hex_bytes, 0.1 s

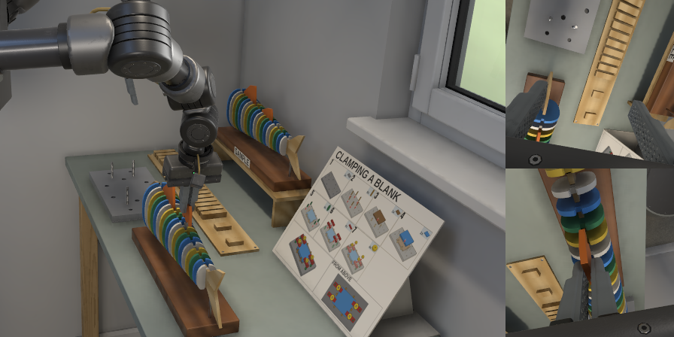R -95 636 1377, -11 96 25, -92 0 -38, 5. L -211 490 1696, 17 96 22, 86 -25 44, 84. Base. Camera 835, 2 37 93, 100 -7 0

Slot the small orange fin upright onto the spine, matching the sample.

800800800800800800FFF8118028028197EF7DD3C8800800800
